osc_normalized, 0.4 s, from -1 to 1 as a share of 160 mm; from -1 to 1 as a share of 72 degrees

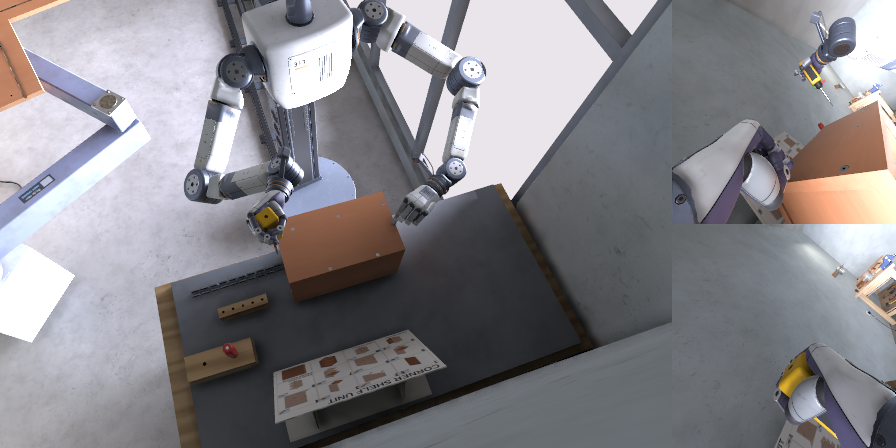R 632 -343 473, 99 -4 9, -5 -98 18, 0, tips 24 50 100, 19 49 118, 6 30 85, -8 26 86, -22 38 100. L 636 -1 243, 20 -76 -62, -25 58 -78, 0, tips 21 -44 80, 18 -45 124, 6 -44 74, -10 -40 66, -22 -38 59. Base. Camera 1052 -409 1412, -38 20 -90, 46 89 0

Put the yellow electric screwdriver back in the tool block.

[0.089, -0.685, 0.002, -0.001, 0.000, -0.094, 1.00, 0.000, 0.000, 0.000, 0.000, 0.000, 0.000, 0.000, 0.000, 0.000, 0.000, 0.000, 0.000, 0.000, 0.000, 0.000, 0.000, 0.000, 0.000, 0.000, 0.000, 0.000, 1.00, 0.000, 0.000, 0.000, 0.000, 0.000, 0.000, 0.000, 0.000, 0.000, 0.000, 0.000, 0.000, 0.000, 0.000, 0.000, 0.000, 0.000, 0.000]
